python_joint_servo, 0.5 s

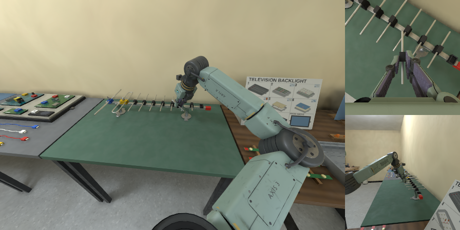R joints 46 98 -66 102 -85 85 18, 778 117 169, 35 31 -88, 66 -75 0, 15. Torso joints 612. Base. Camera 240 21 506, 77 19 -61, 24 -97 0
arm.servo_j([0.796, 1.716, -1.154, 1.774, -1.486, 1.478, 0.315])
arm.gripper.move(0.015)
torso.move(0.612)
base.move(0.000, 0.000, 0.000)

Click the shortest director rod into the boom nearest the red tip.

arm.servo_j([0.861, 1.761, -1.203, 1.678, -1.579, 1.478, 0.504])
arm.gripper.move(0.000)
